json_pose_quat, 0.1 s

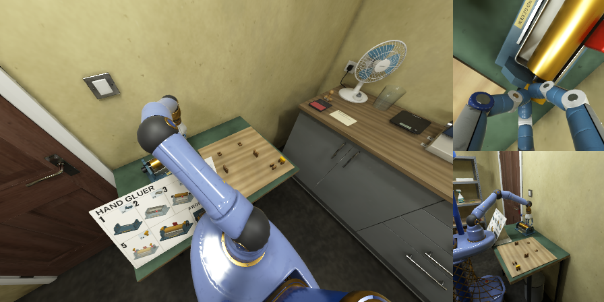R 622 6 118, 4 1 -100, 99 15 4, 2, tips 0 -6 142, 11 1 144, -10 1 145. Base. Camera 4 110 748, 53 -34 -77, -54 -84 0
{"arm": {"position": [0.622, 0.006, 0.118], "rotation": [0.012, 0.652, 0.758, 0.015], "gripper": 0.002, "thumb": [0.000, -0.006, 0.142], "index": [0.011, 0.001, 0.144], "middle": [-0.010, 0.001, 0.145]}, "base": [0.000, 0.000, 0.000]}

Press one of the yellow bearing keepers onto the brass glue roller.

{"arm": {"position": [0.622, 0.007, 0.116], "rotation": [0.011, 0.652, 0.758, 0.014], "gripper": 0.028, "thumb": [0.000, -0.024, 0.146], "index": [0.022, 0.011, 0.146], "middle": [-0.022, 0.011, 0.146]}}
